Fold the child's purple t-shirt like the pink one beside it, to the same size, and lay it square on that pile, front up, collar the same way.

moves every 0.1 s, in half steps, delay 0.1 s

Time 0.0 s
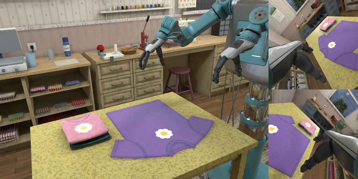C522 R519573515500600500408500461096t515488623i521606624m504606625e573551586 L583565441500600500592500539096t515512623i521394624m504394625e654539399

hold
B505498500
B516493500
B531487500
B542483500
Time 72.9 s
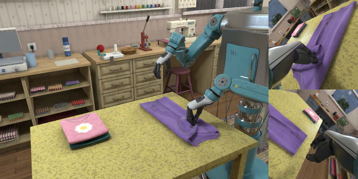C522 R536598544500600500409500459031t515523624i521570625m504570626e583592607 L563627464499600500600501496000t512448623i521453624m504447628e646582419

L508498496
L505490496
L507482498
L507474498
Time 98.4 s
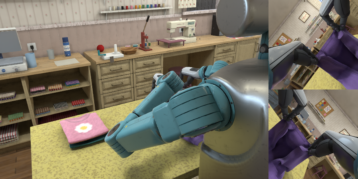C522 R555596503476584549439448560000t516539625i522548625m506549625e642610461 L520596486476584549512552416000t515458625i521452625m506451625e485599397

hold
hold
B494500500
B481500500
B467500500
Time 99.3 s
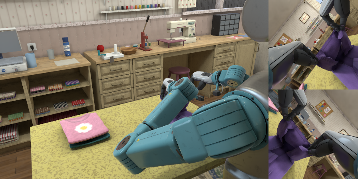C522 R565596483476584549439448560000t516539625i522548625m506549625e651610443 L530596465476584549512552416000t515458625i521452625m506451625e494599379

B452500500
B462500500
B475500500
B490500500
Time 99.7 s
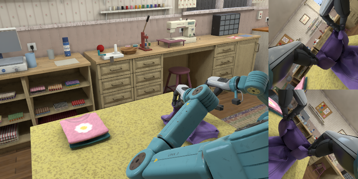C522 R575596464476584549439447560000t516539625i522548625m506549625e661610421 L540596446475584549512553416000t515458625i521452625m506451625e505599357

L499502504500500500500
hold
L500500500
hold
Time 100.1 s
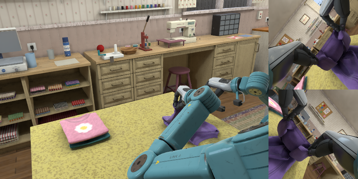C522 R575596464476584549439448560000t516539625i522548625m506549625e661610422 L540596447475584549512553416000t515458625i521452625m506451625e505600358

hold
hold
hold
R501504496502500501500 L502504497502500501500
R503508492 L505508494
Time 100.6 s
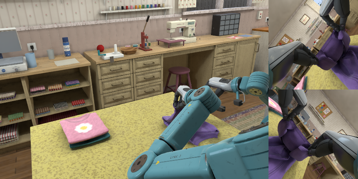C522 R575596464476584549439447560000t516539625i522548625m506549625e662610421 L540597446475584549512553416000t515458625i521452625m506451625e505600357

R506514489503500502500 L507514488503500502500
R506518485506500502500 L509518484506500502500
R507524480508500503500 L510522483508500503500
R507526478509500504500 L510526483508500503500
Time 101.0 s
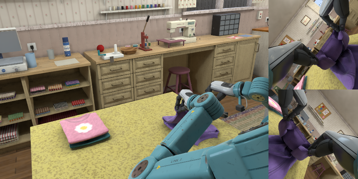C522 R576600461474581552440444557000t516539625i522548625m506549625e665613417 L541600443474581552511556418000t515458625i521452625m506451625e505603354

R507528480508500503500 L510528483508500503500
R508528483508500503500 L509528484508500503500
R508530483506500505500 L509530484506500505500
R505530484506500505500 L508530486506500505500
